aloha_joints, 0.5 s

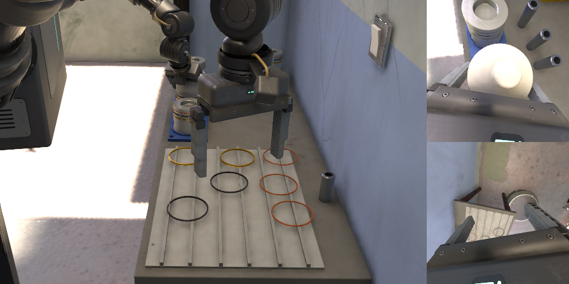R joints 149 51 -137 120 -77 30 -138, 418 -402 375, 0 0 -100, -97 -26 0, 110. L joints 92 61 -123 103 -65 -41 10, 492 570 93, 31 49 -81, 85 -53 0, 109. Torso joints 795. Base. Camera 270 -943 700, 17 86 -47, 98 -19 2
[1.598, 1.070, -2.153, 1.793, -1.126, -0.718, 0.177, 0.99, 2.607, 0.896, -2.392, 2.098, -1.342, 0.531, -2.401, 1.00, 0.795, 0.000, 0.000, 0.000]

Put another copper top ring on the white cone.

[1.725, 1.110, -2.100, 1.877, -1.311, -0.657, 0.231, 0.99, 2.606, 0.895, -2.392, 2.097, -1.342, 0.531, -2.401, 1.00, 0.795, 0.000, 0.000, 0.000]
